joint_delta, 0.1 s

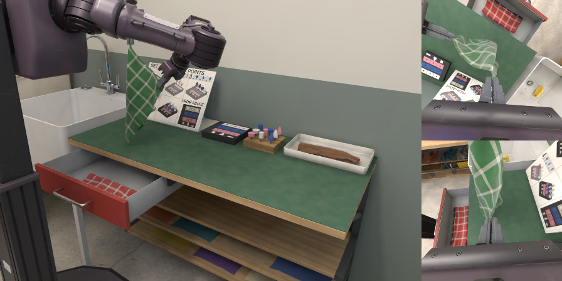R joints 61 53 -64 104 -67 15 45, 462 -82 1097, -4 67 -74, 100 6 0, 2. L joints 136 21 -119 103 -70 39 17, 460 78 1244, 0 0 -100, -48 88 0, 2. Torso joints 876. Base. Camera -480 -1009 1404, 75 54 -38, 59 -80 2

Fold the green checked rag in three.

R529499499517463476535498 L491512504505491490577498 B500500500
